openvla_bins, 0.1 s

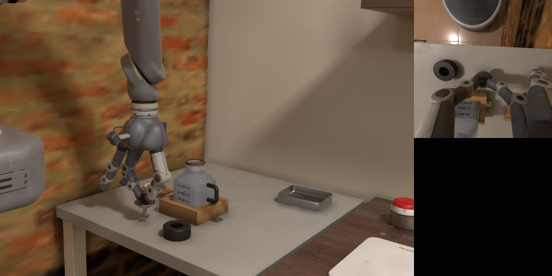R -142 121 1054, -3 98 21, -78 -15 61, 13, tips 0 -20 175, 30 106 172, 0 17 178, -30 102 173. Base. Camera 420, 3 -98 -21

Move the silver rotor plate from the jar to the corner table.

128 130 129 128 128 128 1 128 128 128 128 128 128 128 128 128 128 128 128 128 128 128
